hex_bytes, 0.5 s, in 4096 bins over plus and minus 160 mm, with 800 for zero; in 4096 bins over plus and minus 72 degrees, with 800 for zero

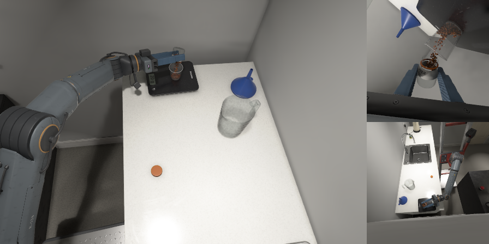R 26 742 722, 91 12 40, -41 48 78, 47. Camera 868, 5 87 48, 100 -6 0

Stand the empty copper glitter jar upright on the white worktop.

83E7897D68167B09EFA7A
